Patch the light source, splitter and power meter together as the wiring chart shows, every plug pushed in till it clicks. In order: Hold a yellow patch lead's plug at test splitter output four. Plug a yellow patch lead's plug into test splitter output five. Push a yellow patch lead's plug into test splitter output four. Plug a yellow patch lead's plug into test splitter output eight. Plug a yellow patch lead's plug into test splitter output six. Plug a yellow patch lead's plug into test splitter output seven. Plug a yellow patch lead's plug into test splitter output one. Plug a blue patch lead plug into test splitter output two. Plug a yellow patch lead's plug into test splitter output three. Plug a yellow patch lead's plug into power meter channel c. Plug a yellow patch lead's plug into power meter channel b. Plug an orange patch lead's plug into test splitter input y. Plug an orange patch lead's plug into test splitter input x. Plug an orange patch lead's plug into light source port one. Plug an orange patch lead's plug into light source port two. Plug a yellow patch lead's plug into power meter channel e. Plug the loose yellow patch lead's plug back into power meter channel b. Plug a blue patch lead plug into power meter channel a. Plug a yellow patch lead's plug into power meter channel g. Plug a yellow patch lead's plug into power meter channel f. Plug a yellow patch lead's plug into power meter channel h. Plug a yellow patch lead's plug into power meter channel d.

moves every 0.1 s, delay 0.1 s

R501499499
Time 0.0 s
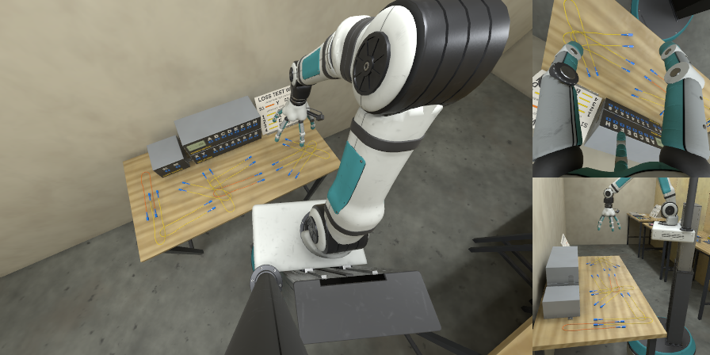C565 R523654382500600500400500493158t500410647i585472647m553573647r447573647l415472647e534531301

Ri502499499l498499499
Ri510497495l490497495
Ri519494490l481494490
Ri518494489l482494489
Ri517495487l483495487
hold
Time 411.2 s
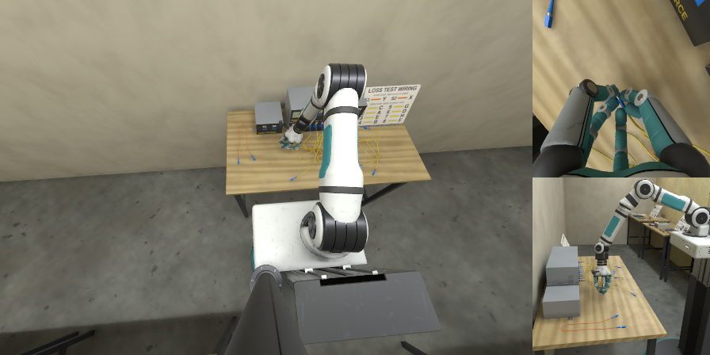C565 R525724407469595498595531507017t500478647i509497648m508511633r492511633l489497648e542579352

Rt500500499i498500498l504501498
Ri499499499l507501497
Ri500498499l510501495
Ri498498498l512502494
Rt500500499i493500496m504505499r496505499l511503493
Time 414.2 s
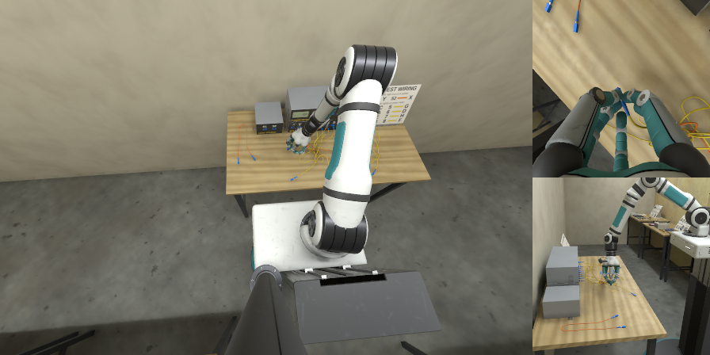C565 R531710394460592502590540484029t500489647i511501647m517523641r484523641l492501646e548565344

R528488502501527511500
R528489503502527510500
R528490504503528510500
R529489504503528509500
R530489504503528508500
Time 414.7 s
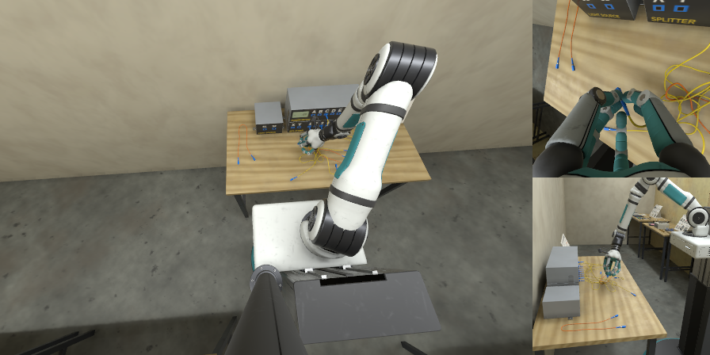C565 R546704397450582529561557445029t500489647i511501647m517523641r484523641l493501646e561561338

R530488505504528508500
R531488505505528507500
R532487505506528505500
R533487506506528504500
R532488511506528503500
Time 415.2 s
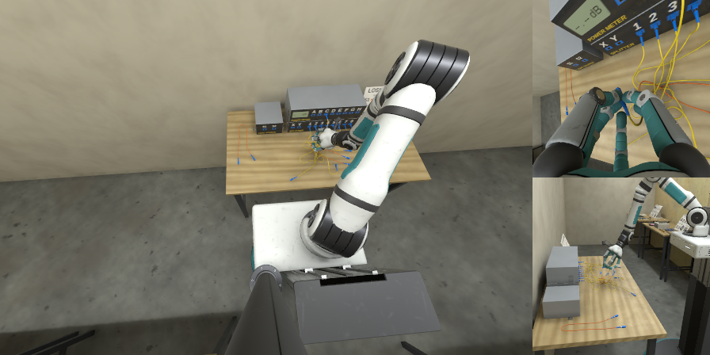C565 R563697401464572559519568429029t500489647i511501647m517523641r484523641l492501646e569557332

R530490517507527502500
R521495527507524501500
R510502536507519500500
R501507547507509499500
R496510552507501497500
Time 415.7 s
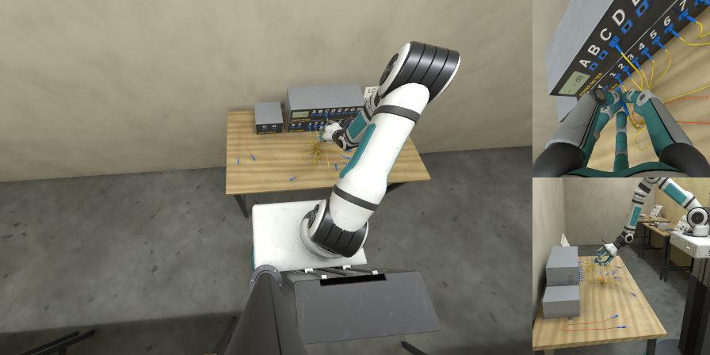C565 R576695416491563577488576436029t500489647i511501647m517523641r484523641l492501646e567559334

R496509545506498497500
R496506532505497498500
R497501516
R498499504
hold
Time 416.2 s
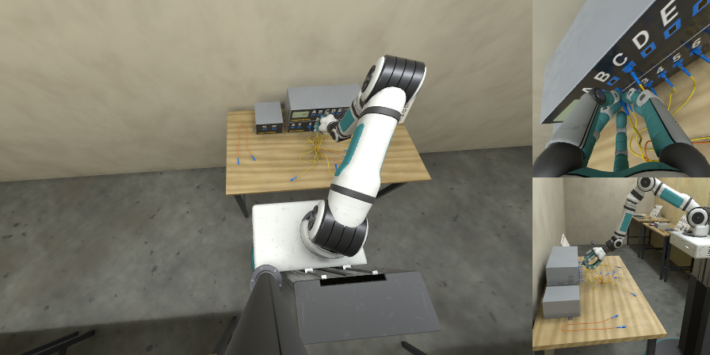C565 R574699433491557582492581442029t500489647i511501647m517523641r484523641l492501646e565570342

hold
hold
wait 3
R499499499
hold
hold
